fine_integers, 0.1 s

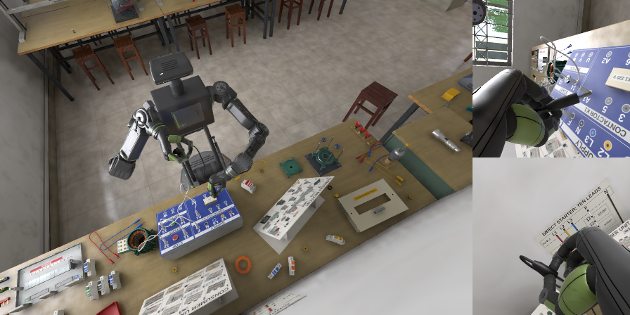R 518 -60 1403, 55 80 -24, 83 -56 0, 0, tips 18 36 106, 19 56 107, 6 45 63, -10 43 56, -22 42 51. L 544 -31 1050, 48 -40 -78, 59 81 -6, 0, tips 15 -45 121, 21 -52 125, 4 -51 123, -13 -49 122, -28 -51 110. Base. Camera 942 -69 2018, -48 18 -86, 43 90 -4
51754,-6021,140307,-18573,-9846,-14549,0,1838,3582,10623,1871,5615,10711,647,4466,6321,-999,4293,5581,-2194,4212,5054,54379,-3092,104981,7488,23822,-3372,0,1459,-4508,12116,2130,-5246,12455,385,-5100,12342,-1282,-4910,12173,-2774,-5143,10964,0,0,0

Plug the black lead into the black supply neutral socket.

51750,-6005,140312,-18585,-9858,-14544,0,2009,4597,10116,2083,4661,10186,646,4418,6361,-1010,4315,5574,-2140,4169,5081,54383,-3096,104976,7487,23825,-3373,0,1459,-4108,12416,2130,-5046,12555,385,-4900,12541,-1282,-4710,12173,-2774,-4843,10964,-1,7,-1
